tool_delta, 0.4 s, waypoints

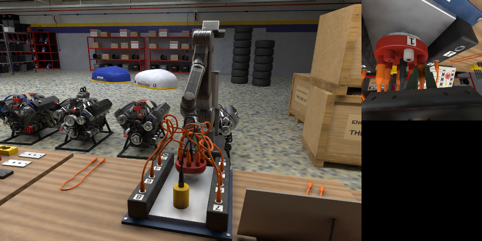R 88 428 983, 23 66 -72, 95 1 31, 14. Base. Camera 577, 0 29 96, 100 -1 0

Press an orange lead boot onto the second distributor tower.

R512501509500501500486 B500500500
